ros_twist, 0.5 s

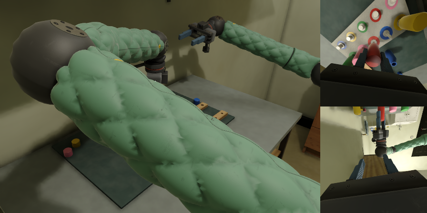R 846 -321 301, 0 100 -7, -99 -1 -16, 53. L 796 -77 140, 0 0 -100, 64 -77 0, 36. Base. Camera 236 523 610, 57 -64 -51, -74 -67 1

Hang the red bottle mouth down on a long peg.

right_twist: {linear: {x: 0.001, y: 0.000, z: -0.001}, angular: {x: 0.00, y: 0.00, z: 0.00}}
right_gripper: {position: 0.053}
left_twist: {linear: {x: 0.001, y: -0.001, z: -0.069}, angular: {x: 0.01, y: -0.01, z: 0.00}}
left_gripper: {position: 0.033}
cmd_vel: {linear: {x: 0.000, y: 0.000}, angular: {z: 0.000}}
